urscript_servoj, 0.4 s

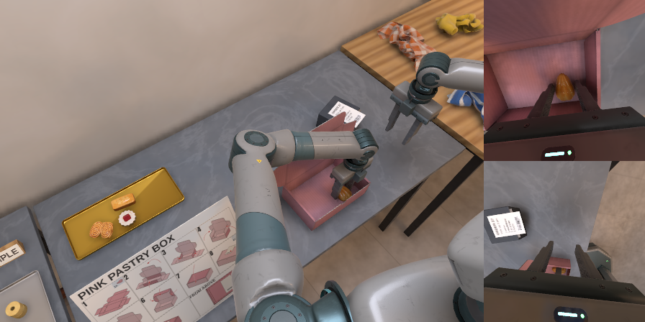R joints 91 47 -100 101 89 -81 -62, 614 -289 182, 0 0 -100, -90 -43 0, 56. L joints 75 0 -105 83 76 -74 112, 535 -115 15, 0 0 -100, 43 -90 0, 53. Torso joints 762. Base. Camera 21 293 1057, 55 -8 -83, -17 -98 -2
servoj([1.5945, 0.8283, -1.7502, 1.7572, 1.5504, -1.4079, -1.0815]) # right
rq_move(143) # right
servoj([1.3079, -0.0069, -1.8327, 1.4408, 1.3293, -1.2881, 1.9581]) # left
rq_move(149) # left
set_torso([0.762])
set_base([0.000, 0.000, 0.0000])

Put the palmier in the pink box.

servoj([1.3283, 0.0023, -1.8199, 1.4688, 1.3421, -1.3055, 1.9687]) # left
set_base([0.000, 0.000, 0.0002])
